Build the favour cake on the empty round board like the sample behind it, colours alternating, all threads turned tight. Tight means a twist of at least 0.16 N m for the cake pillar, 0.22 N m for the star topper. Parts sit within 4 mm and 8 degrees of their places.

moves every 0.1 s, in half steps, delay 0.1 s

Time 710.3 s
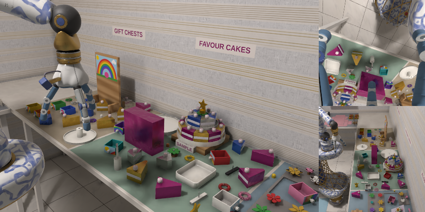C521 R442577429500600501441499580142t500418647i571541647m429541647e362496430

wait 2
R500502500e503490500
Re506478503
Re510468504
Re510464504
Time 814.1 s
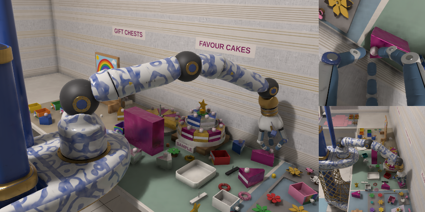C521 R612635492525597507428513568026t500479646i518510646m482511646e521550466

R500522500t500505500i496498500m503498500
R500512500t500506500i496498500m504498500
Ri498499501m504498500
Rt500501500i502501501m501500500
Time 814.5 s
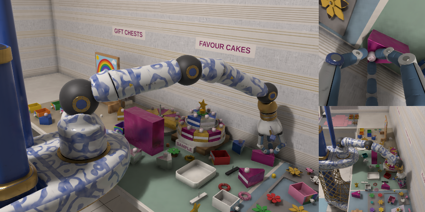C521 R613639492525597507428513568016t500484647i512507645m484509647e522554466

Rt500504498i499499500m504498498
Rt500507496i494496497m508495495
R500504500t500509495i492495496m511494494
Rm510494495
Ri494496497
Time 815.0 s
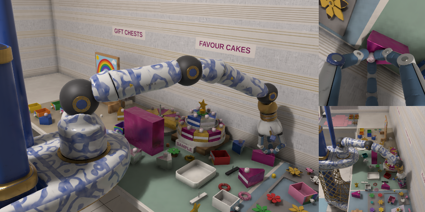C521 R613639492525596507428514568012t500485646i510506644m486508645e522554466

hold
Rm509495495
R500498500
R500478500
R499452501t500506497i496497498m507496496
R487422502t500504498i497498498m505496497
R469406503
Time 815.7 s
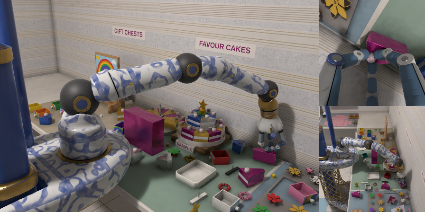C521 R613635492525596507428514568012t500485646i511506644m487508645e521551466

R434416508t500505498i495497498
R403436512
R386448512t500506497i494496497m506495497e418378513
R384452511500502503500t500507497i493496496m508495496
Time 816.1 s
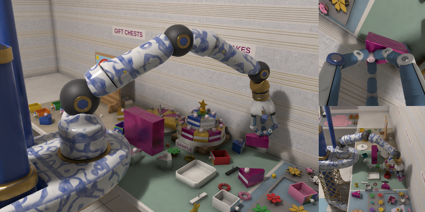C521 R600618494526596508429514569013t500485646i511506644m487508645e511527467

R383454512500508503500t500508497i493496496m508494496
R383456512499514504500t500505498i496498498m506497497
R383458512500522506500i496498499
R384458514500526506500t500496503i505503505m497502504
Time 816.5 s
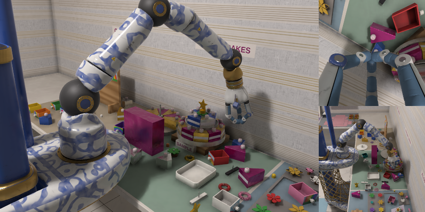C521 R576608496526596507432513572000t500491643i506503642m492504642e493507469

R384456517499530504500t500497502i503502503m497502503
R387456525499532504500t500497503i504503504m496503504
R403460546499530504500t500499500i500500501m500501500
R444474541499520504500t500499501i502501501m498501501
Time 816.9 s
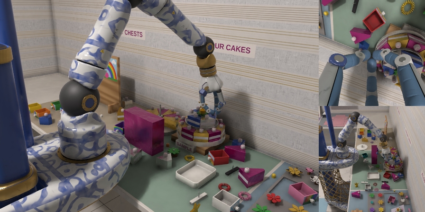C521 R549598501525597502451511586008t500488646i510506646m489506646e470494469

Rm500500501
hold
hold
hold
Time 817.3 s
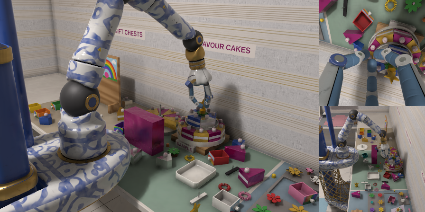C521 R545596505524597500456511589010t500487647i511506647m489507647e469494470

R516512498500500503500t500496500i503502500m497502500
R535524495500498506500t500491500i508505500m492505500
R559540493500498511500t500490500i509505500m490505500
R575548491500498514500t500493500i507504500m493504500
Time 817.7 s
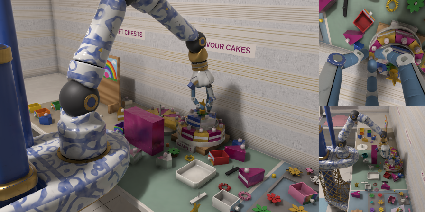C521 R548598504522598500455510589016t500483647i514508646m487508647e473496471

R585556490500496514500
R590562490500496514500
R593562490502496516500
R593562490502496516500
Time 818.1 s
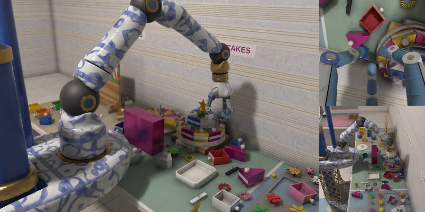C521 R567612502509600499452505588031t500476647i520512646m480512647e497514476

R583560488500496511500
R569552491500498508500
R551540493
R534528496
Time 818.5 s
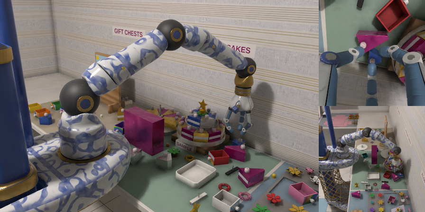C521 R583623500500600499450500586031t500476647i520512646m480512647e512534475

R516516498501500499500
hold
hold
hold
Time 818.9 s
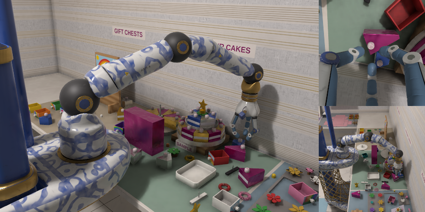C521 R586626500500600500450500586031t500476647i520512646m480512647e514537474

R501512501
R506528503t500502500i499499500m501499500
R507540501t500503499i496498499m505497498
R504542501t500501500i499499500m501499500
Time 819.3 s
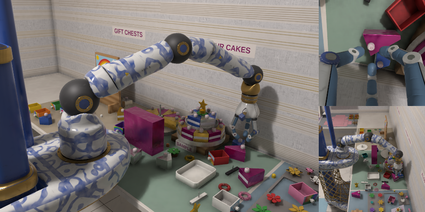C521 R587630500500600500450500586030t500477647i520511646m480512647e515540475

R501536501
R500526500t500502501i499499501m501499501
R499518499t500504500i496498500m504498500
R500512500t500505500m505497500
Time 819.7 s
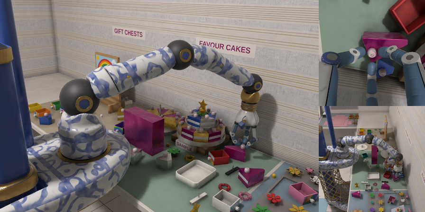C521 R587637500500600500450500586027t500478647i519511647m481511647e516543475

Rm502499500
Rt500504499i495498498m505497498
Rt500502500i499499500m502499500
Rt500504500i497498501m503498500
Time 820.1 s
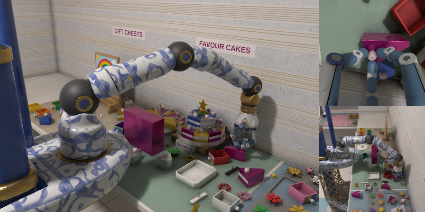C521 R587638500500600500450500586016t500484646i514508646m487508646e516544475

Rt500501499i499499499m502499499
Rt500505497i494496496m507496496
Rt500508495i489494493m511494493
Rt500509496
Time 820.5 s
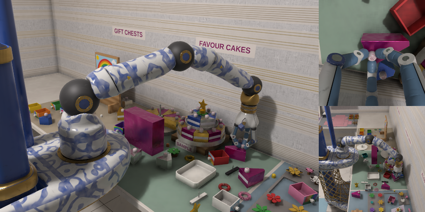C521 R587638500500600500450500586013t500485646i513507645m488507646e516544475

hold
Rt500507497
hold
hold
R499476499
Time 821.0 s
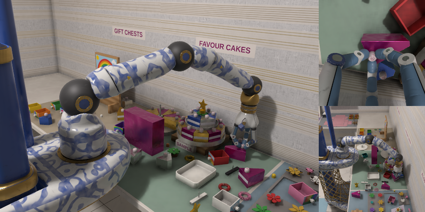C521 R587638500500600500450500586012t500486646i513507645m489507645e516544475

R497448500
R489416503
R476400505
R456392511
